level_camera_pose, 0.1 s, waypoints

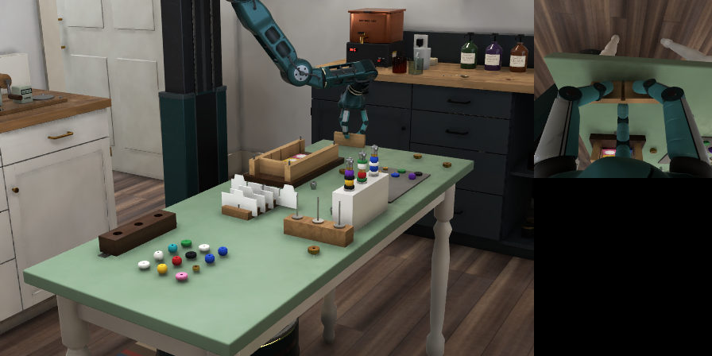R 292 599 2407, -5 100 -8, 49 -4 -87, 34, tips 0 -26 152, 22 13 153, -22 13 152. Base. Camera 644, -1 30 95, 100 2 0
R573650852495600492549496413034t500500500i500500500m500500500 B500500500

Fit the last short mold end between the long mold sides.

R573650852495600492548495412028t500504500i496497500m504498500
